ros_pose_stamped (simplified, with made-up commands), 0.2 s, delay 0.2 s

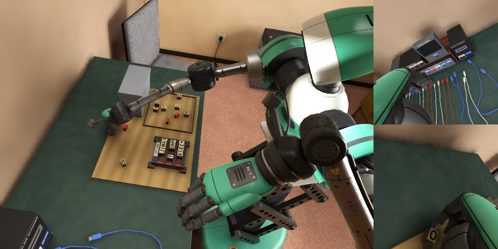R 653 -243 33, 0 0 -100, 36 -93 0, 12, tips 15 27 124, 16 65 126, 7 43 74, -10 40 66, -22 39 60. L 438 301 449, 0 0 -100, -100 0 0, 96, tips 15 12 123, 21 -106 124, 4 -106 125, -13 -107 122, -28 -104 102. Base. Camera 583 498 902, -21 -64 -74, -98 18 12
right_pose: {position: {x: 0.6529, y: -0.2428, z: 0.0333}, orientation: {x: 0.983, y: 0.183, z: 0.002, w: 0.000}}
right_gripper: {position: 0.0117}
right_thumb: {thumb_x: 0.0155, thumb_y: 0.0271, thumb_z: 0.1242}
right_index: {index_x: 0.0155, index_y: 0.0645, index_z: 0.1256}
right_middle: {middle_x: 0.0067, middle_y: 0.0432, middle_z: 0.0738}
right_ring: {ring_x: -0.0101, ring_y: 0.0401, ring_z: 0.0660}
right_little: {little_x: -0.0217, little_y: 0.0387, little_z: 0.0596}
left_pose: {position: {x: 0.4377, y: 0.3013, z: 0.4495}, orientation: {x: 0.708, y: -0.707, z: -0.001, w: 0.001}}
left_gripper: {position: 0.0960}
left_thumb: {thumb_x: 0.0151, thumb_y: 0.0120, thumb_z: 0.1231}
left_index: {index_x: 0.0211, index_y: -0.1057, index_z: 0.1242}
left_middle: {middle_x: 0.0040, middle_y: -0.1062, middle_z: 0.1253}
left_ring: {ring_x: -0.0125, ring_y: -0.1069, ring_z: 0.1216}
left_little: {little_x: -0.0281, little_y: -0.1044, little_z: 0.1022}
base: {forward: 0.0000, left: 0.0000, turn_left: 0.000}

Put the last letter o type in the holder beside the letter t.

right_pose: {position: {x: 0.6387, y: -0.2309, z: 0.0466}, orientation: {x: 0.977, y: 0.213, z: 0.002, w: 0.000}}
right_gripper: {position: 0.0000}
right_thumb: {thumb_x: 0.0158, thumb_y: 0.0304, thumb_z: 0.1244}
right_index: {index_x: 0.0162, index_y: 0.0581, index_z: 0.1249}
right_middle: {middle_x: 0.0067, middle_y: 0.0438, middle_z: 0.0735}
right_ring: {ring_x: -0.0101, ring_y: 0.0400, ring_z: 0.0654}
right_little: {little_x: -0.0215, little_y: 0.0387, little_z: 0.0597}
base: {forward: 0.0001, left: 0.0000, turn_left: 0.000}
